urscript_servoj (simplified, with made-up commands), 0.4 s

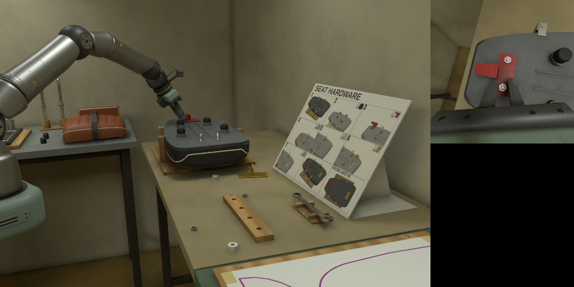R joints -18 56 -4 56 -21 43 46, 807 153 123, 49 -16 -85, -30 -95 1, 21. Torso joints 509. Base. Camera -273 -1050 418, 70 67 -25, 68 -73 -4
servoj([-0.3089, 0.9844, -0.0653, 0.9861, -0.3611, 0.7428, 0.7994])
rq_move(207)
set_torso([0.509])
set_base([0.000, 0.000, 0.0000])

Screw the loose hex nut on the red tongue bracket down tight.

servoj([-0.2194, 0.9515, 0.0538, 1.0521, -0.3568, 0.6534, 0.5643])
set_base([0.000, 0.000, 0.0002])
